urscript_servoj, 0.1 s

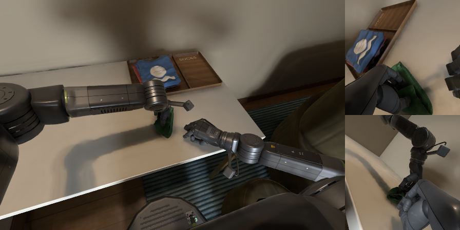R joints -15 67 -22 131 -28 -4 74, 353 -145 818, 44 41 -80, 58 54 60, 0, tips 21 44 81, 18 48 125, 6 44 74, -10 40 66, -22 39 60. L joints 90 4 -102 90 61 -67 65, 448 -82 813, -17 10 -98, -86 47 19, 19, tips 15 -30 124, 21 -64 125, 4 -64 126, -13 -64 122, -28 -66 109. Torso joints 242. Base. Head -17 49. Camera 108 14 1325, 56 -22 -80, -30 -95 5
servoj([-0.2565, 1.1621, -0.3789, 2.2825, -0.4807, -0.0698, 1.2885]) # right
rq_move(255) # right
set_thumb([0.021, 0.044, 0.081]) # right
set_index([0.018, 0.048, 0.125]) # right
set_middle([0.006, 0.044, 0.074]) # right
set_ring([-0.010, 0.040, 0.066]) # right
set_little([-0.022, 0.039, 0.060]) # right
servoj([1.5718, 0.0695, -1.7817, 1.5657, 1.0691, -1.1652, 1.1320]) # left
rq_move(205) # left
set_thumb([0.015, -0.030, 0.124]) # left
set_index([0.021, -0.064, 0.125]) # left
set_middle([0.004, -0.064, 0.126]) # left
set_ring([-0.013, -0.064, 0.122]) # left
set_little([-0.028, -0.066, 0.109]) # left
set_torso([0.242])
set_base([0.000, 0.000, 0.0000])
set_head([-0.3014, 0.8505])

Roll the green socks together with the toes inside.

servoj([-0.2586, 1.1584, -0.3793, 2.2814, -0.4816, -0.0708, 1.2881]) # right
set_thumb([0.021, 0.045, 0.081]) # right
set_index([0.017, 0.049, 0.124]) # right
set_middle([0.006, 0.043, 0.074]) # right
set_little([-0.023, 0.039, 0.060]) # right
servoj([1.5605, 0.0960, -1.7941, 1.6306, 0.9433, -1.1410, 1.2149]) # left
rq_move(203) # left
set_thumb([0.015, -0.029, 0.124]) # left
